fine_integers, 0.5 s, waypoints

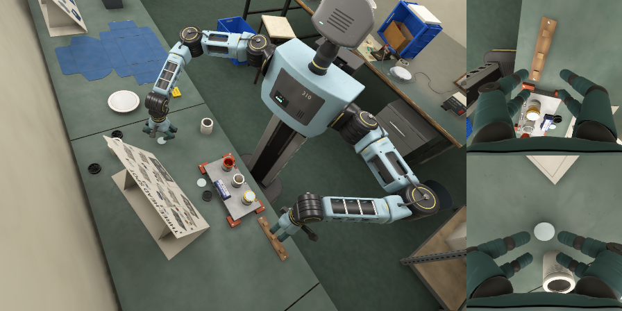R 469 -358 43, -1 0 -100, 58 -81 0, 33, tips 19 -25 109, 19 24 109, -19 25 110, -19 -25 110. L 419 285 152, 0 0 -100, 100 1 0, 46, tips 19 31 131, 19 -31 131, -19 -32 131, -19 31 131. Base. Camera 798 191 944, -49 -25 -84, -69 70 19
46924,-35812,4284,-29891,-9575,77,3304,1854,-2477,10921,1857,2447,10922,-1857,2507,10975,-1857,-2486,10976,41858,28496,15208,22110,22296,59,4586,1894,3092,13079,1857,-3114,13089,-1857,-3154,13096,-1857,3117,13140,0,0,0

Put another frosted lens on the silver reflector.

46826,-35779,-174,-29906,-9697,-46,3257,1855,-2481,10915,1857,2454,10912,-1857,2513,10965,-1857,-2493,10967,41860,28532,15195,22109,22293,55,4608,1947,3126,13078,1857,-3151,13093,-1857,-3194,13082,-1857,3107,13146,4,0,0
